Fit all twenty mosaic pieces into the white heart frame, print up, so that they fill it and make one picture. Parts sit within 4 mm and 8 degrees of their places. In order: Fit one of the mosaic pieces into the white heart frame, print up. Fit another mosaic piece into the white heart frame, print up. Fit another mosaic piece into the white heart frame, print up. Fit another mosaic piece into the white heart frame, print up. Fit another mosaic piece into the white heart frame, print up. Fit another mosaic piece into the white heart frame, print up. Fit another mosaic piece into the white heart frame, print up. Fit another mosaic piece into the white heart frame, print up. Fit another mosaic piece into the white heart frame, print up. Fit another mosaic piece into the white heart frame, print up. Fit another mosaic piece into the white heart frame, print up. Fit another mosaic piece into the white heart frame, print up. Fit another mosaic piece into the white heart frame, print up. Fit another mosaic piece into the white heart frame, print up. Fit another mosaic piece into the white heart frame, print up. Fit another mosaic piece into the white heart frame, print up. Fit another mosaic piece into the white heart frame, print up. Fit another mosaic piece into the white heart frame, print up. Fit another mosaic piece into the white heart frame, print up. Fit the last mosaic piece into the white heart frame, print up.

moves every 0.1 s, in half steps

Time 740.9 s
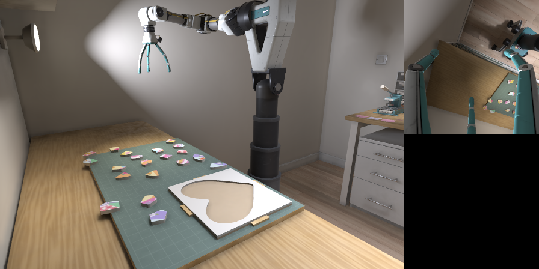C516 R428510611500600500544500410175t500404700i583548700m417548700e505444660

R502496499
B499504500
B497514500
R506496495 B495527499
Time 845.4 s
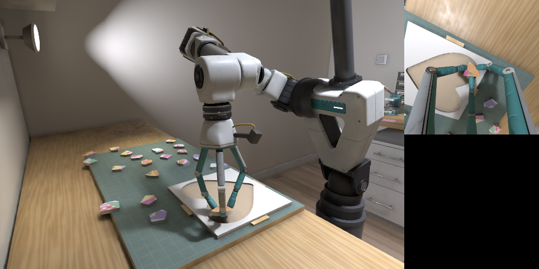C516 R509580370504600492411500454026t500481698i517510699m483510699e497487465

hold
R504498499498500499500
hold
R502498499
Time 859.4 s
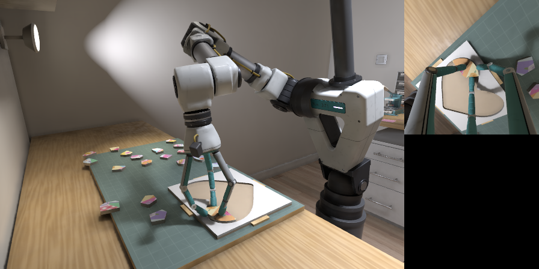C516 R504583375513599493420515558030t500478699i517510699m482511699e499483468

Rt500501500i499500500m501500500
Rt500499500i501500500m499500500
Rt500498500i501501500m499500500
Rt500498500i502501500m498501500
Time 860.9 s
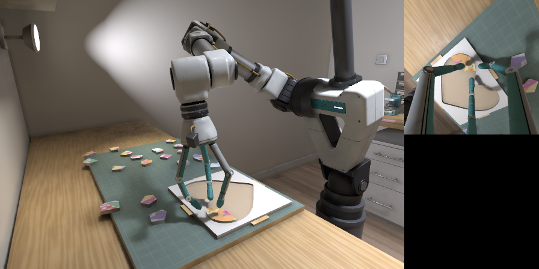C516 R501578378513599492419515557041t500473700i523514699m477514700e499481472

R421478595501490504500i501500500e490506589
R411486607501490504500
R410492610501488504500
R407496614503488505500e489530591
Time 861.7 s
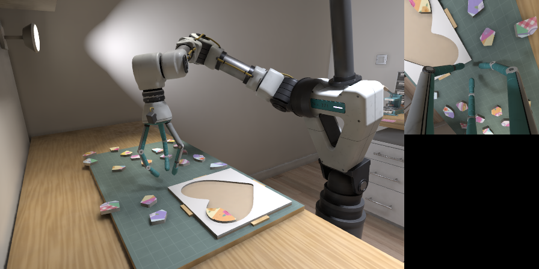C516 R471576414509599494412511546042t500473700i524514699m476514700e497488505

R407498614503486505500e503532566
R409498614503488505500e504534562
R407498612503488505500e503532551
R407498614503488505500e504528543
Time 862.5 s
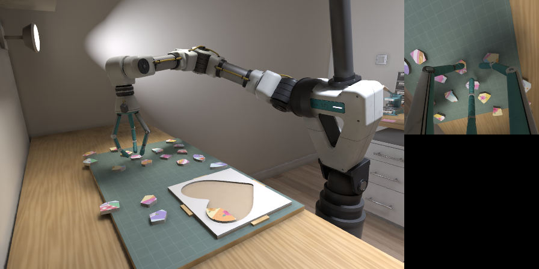C516 R435576457505600497405506532042t500473700i524514699m476514700e499498523

R407498612503488505500e496522505
R407498614502488507500e489518495
R409502614505488506500
R409502612505488506500
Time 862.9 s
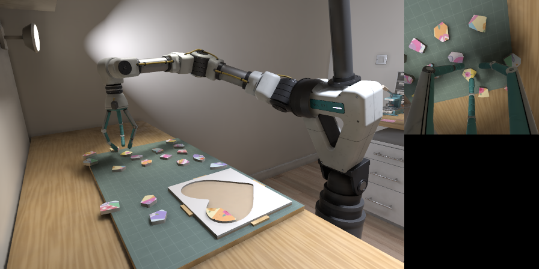C516 R418576478503600498403503525042t500473700i524514699m476514700e498501523

R416504602503488505500
R429506587503490505500
R452506563
R472502535503496503500
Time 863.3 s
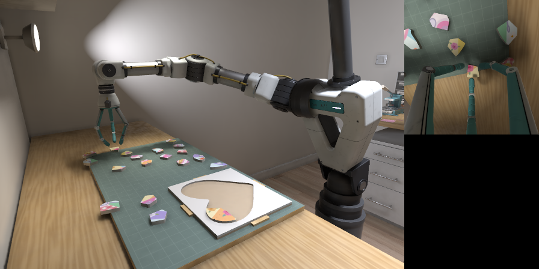C516 R404578494501600500402501519042t500473700i524514699m476514700e494506518

R489500515
Re493502481
hold
hold
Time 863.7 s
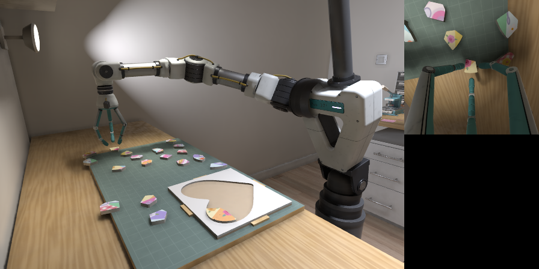C516 R402578497500600500402500518042t500473700i524514699m476514700e494506517

hold
R506508502
R506518506
R506526506
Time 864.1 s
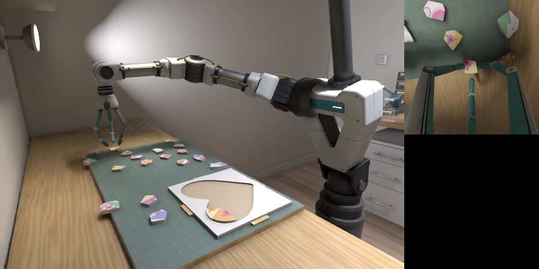C516 R402579497500600501402500518042t500473700i524514699m476514700e494506517

R505530504
R504526499
R506518500
R504508499
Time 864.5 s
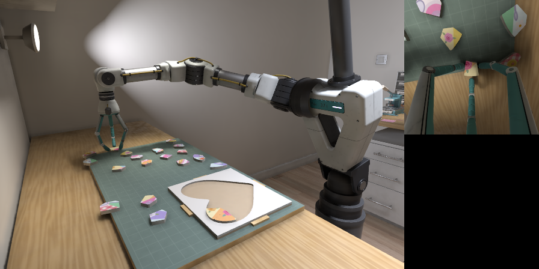C516 R403585497500600501402500518042t500473700i524514699m476514700e494509519

R504502499499498502500
hold
hold
R504496499500500500500
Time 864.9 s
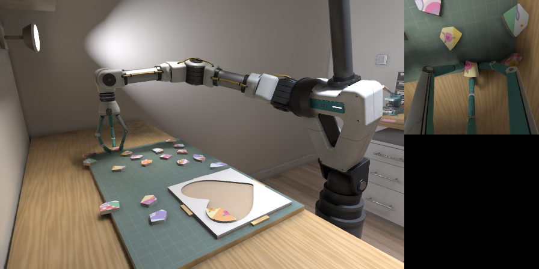C516 R403586497500600500401500517042t500473700i524514699m476514700e494509519

Rt500503500i498499500m503498500
Rt500505500i496498500m505497500
Rt500505500m505497500
Rt500505500i496498500m505497500
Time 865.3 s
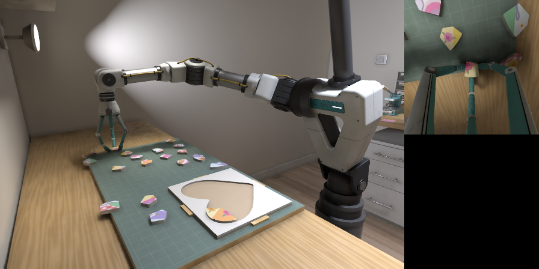C516 R403586497500600500402500517035t500476700i522513699m480512700e494509519

Rt500503499i497498499m504498498
Rt500507498i492494498m509495497
Rt500508497i489493496m511493496
hold
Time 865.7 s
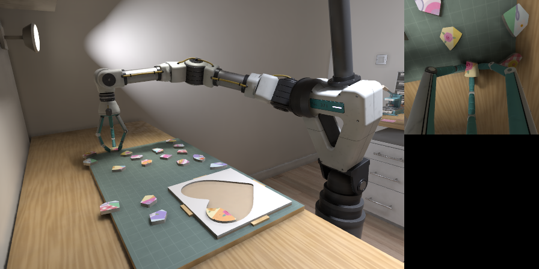C516 R403586497500600500402500517032t500478699i521512699m482511699e494509519

hold
Rm510494497
Rt500508498
R507496498
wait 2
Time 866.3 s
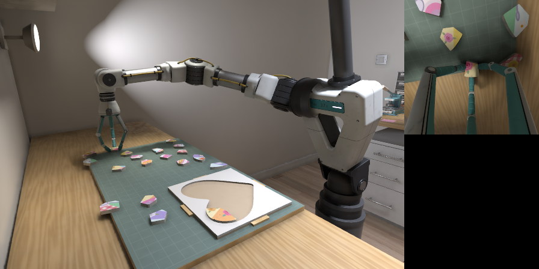C516 R403586497500600500402500517032t500478699i520512699m481511699e494509520

hold
R504488499
R505480497
R513466491500492500500
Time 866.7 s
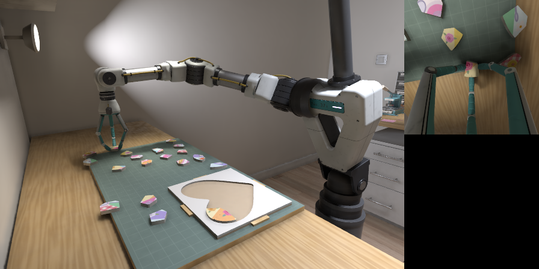C516 R403584497500600500401500517032t500478699i520512699m481511699e494508520

R525458479500482500500
R548454454499462502500e516480524
R571458432499444502500e522478538
R590468412499428504500e526484544
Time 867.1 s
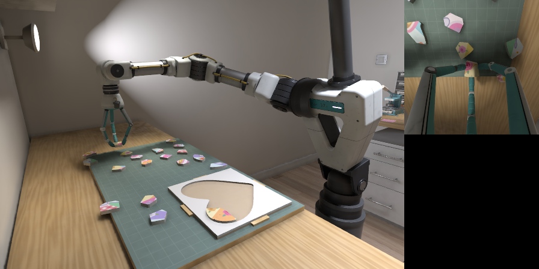C516 R411577489499600500400499492032t500478699i520512699m481511699e497505524

R599480401498418501500e522492536
R606490394499414502500i490492497m511495497e518496529
R606496392499412502500e511498518
R608496393499412504500e507496511
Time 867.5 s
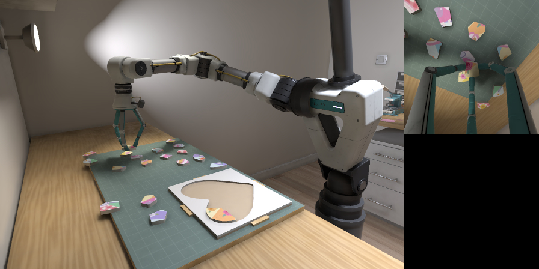C516 R429576470497600499418497443032t500478699i521512699m482511699e501503531

R608496395499412504500
R606498394499412504500
R606498392501412502500e493494483
R606496392501412504500e489488474
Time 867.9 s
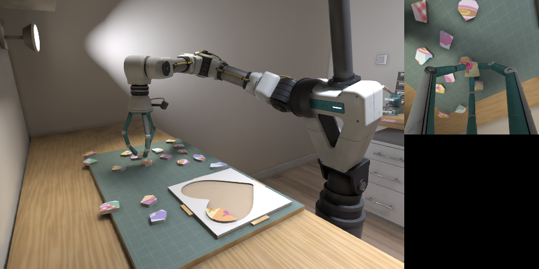C516 R447576451495600497459495409032t500478699i521512699m482511699e502502531

R606496392501412504500i489494497m509494497e487486467
R606498394501412504500e485488462
R606500394503414505500e481488452
R606498394503414505500e481484446
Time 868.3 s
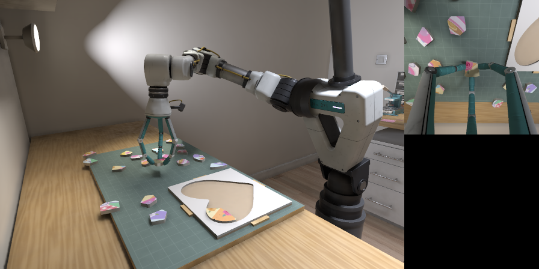C516 R462576434493600496504496400032t500478699i521512699m482511699e499498524

R608496395504412507500e480482435
R608496395504412507500e481480427
R606500392504412507500e480484416
R606498394505414506500e481484411
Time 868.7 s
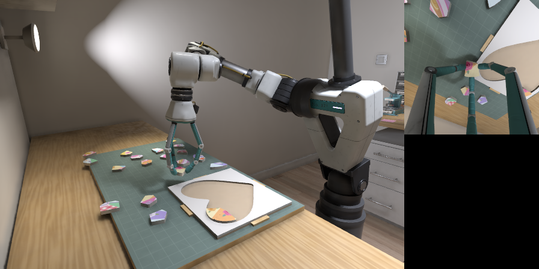C516 R482576413491599494560501420032t500478699i521512699m482511699e496494510

R606498394505412506500e485484405
R606498394504412507500
R606500394504412507500
R606506392506414508500e496494384
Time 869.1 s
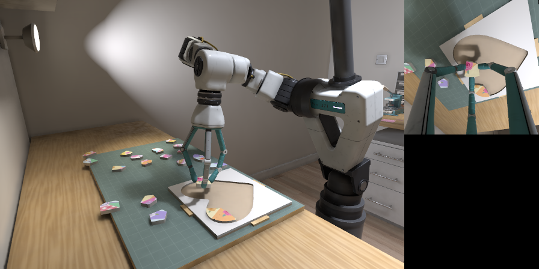C516 R500576394490599493592507463032t500478699i521512699m482511699e494491492

R604508394506416508500e501498381
R596512404505422510500e505502387
R584514417504432507500e507508404
R559514443503450505500
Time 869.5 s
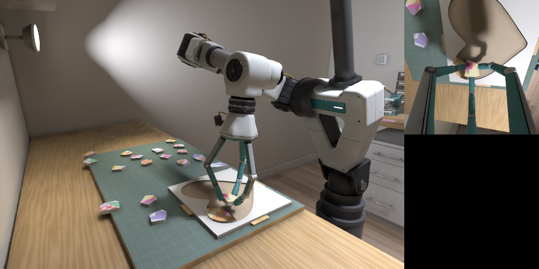C516 R516578378488599492599512508032t500478699i521512699m482511699e495490471

R536510465501470502500
R517506484499486502500i489493496
hold
hold
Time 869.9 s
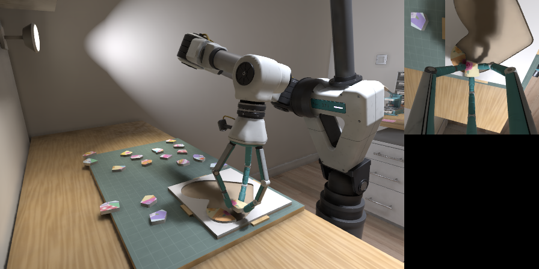C516 R519580374488599491598513517032t500478699i521512699m482511699e495491465

hold
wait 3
R500498500
hold
hold
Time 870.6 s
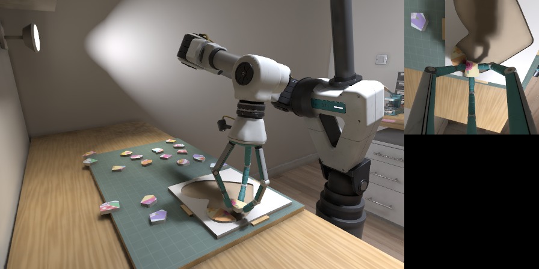C516 R519580375488599491598513517032t500478699i521512699m482511699e495491466

hold
R502500499
R502502499500502500500
R502504499
R502504499
R502504499
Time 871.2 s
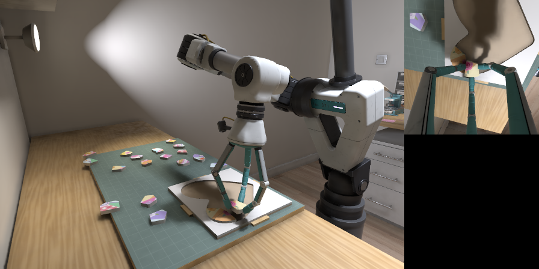C516 R519580375488599491598513516032t500478699i521512699m482511699e495491465

R502506499
R502508499
R502510499
R502510499
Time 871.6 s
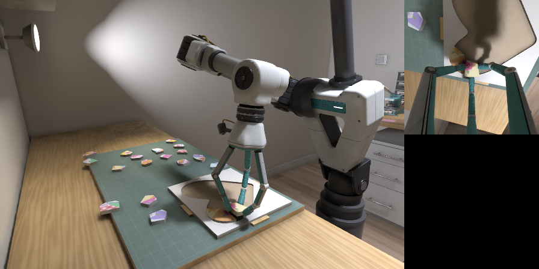C516 R518582374488599491598513516032t500478699i521512699m482511699e494492465

R501506496
R500502492
hold
Rt500506499i492495498m506496498
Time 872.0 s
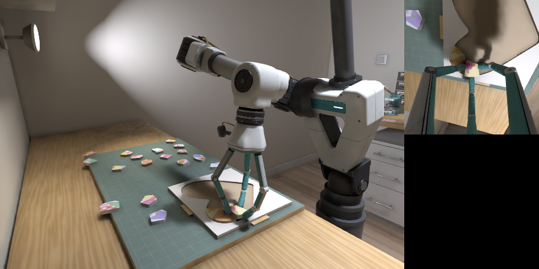C516 R518583374488599491598513516032t500478699i521512699m482511699e494493464

R501498498t500502499i497498499m502499499
Rt500499500i501500500m500501500
Rt500499500i501501500m499501500
Rt500498500i501501500m499501500
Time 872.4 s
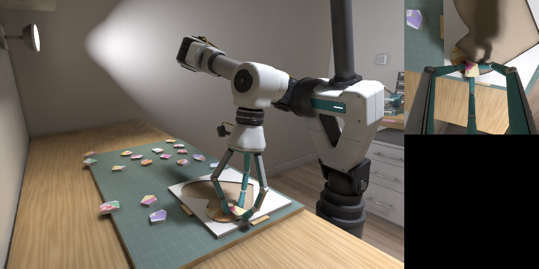C516 R518583373488599491598513516035t500476699i522513699m481512700e494493464

Rt500498500i502501500m498501500
Rt500497500i503501500m498501500
Ri501500500m496502500
hold
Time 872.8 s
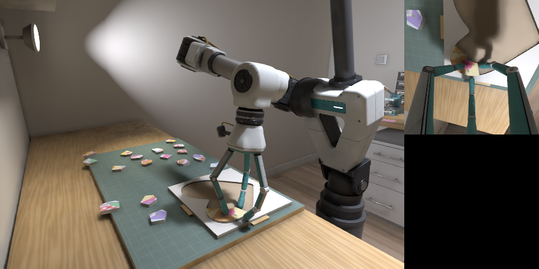C516 R518583373488599491598513516041t500473699i525514699m478513700e494493464

Rt500499500
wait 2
R502492499
R502486501
R495476509500502500500
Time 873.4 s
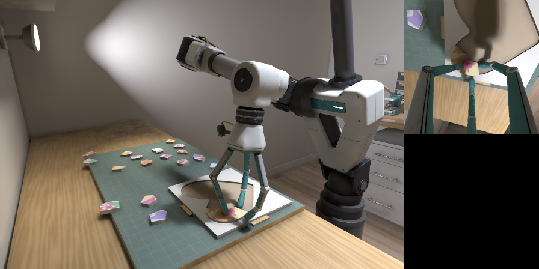C516 R518582373488599491598513516043t500472699i524514699m476514700e494493464

R483470522i499500500m501499500
R459468546501504498500i499500500m500499500e491494564
R437470570501506496500i500500501e486500592
R417478594501510496500i501500500e485510617
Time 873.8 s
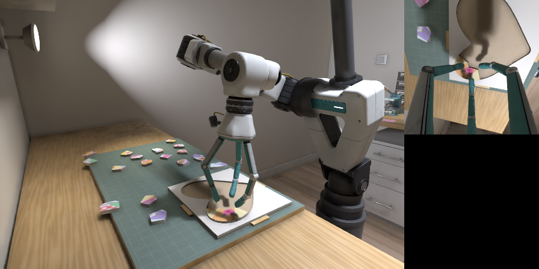C516 R513578378489599491598512514042t500472699i523514699m476514700e493491474

R405486605501510496500e487520626
R401494610503510497500e493526625
R400496609503510497500e499530621
R400498609503510497500e505532614
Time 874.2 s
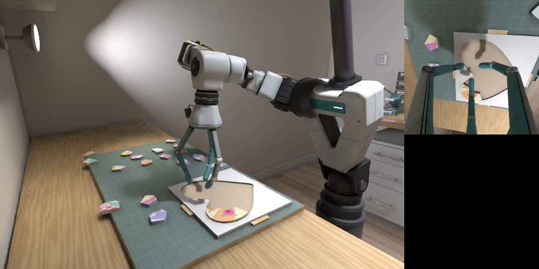C516 R495576400491599492599509508043t500472699i524514699m476514700e492495496

R400498609503510497500e508534609
R401498610503510497500e513534602
R401498610503510497500e515532595
R401498612503510497500e520534586
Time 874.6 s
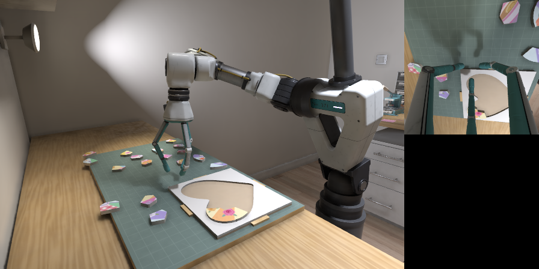C516 R477576419494600494600506502043t500472699i524514699m476514700e495501515

R400498609505510497500e518530572
R399498611505510497500e517528566
R400496609505510497500
R400496609503510497500
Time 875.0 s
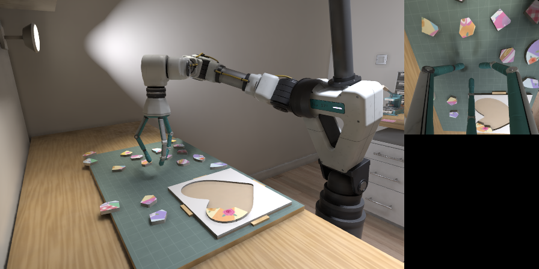C516 R461576437496600495600504497043t500472699i524514699m476514700e498506527

R400498609503512497500
R400498609502512499500e510520528
R401498612504510499500e509510519
R401500612504510499500
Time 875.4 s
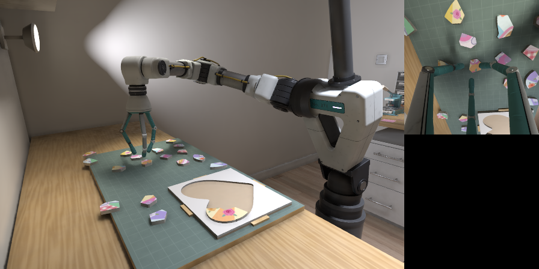C516 R441576459498600497599501490043t500472699i524514699m476514700e501509533

R402502608505510497500
R411506600505510497500
R424506585502508499500
R448504561
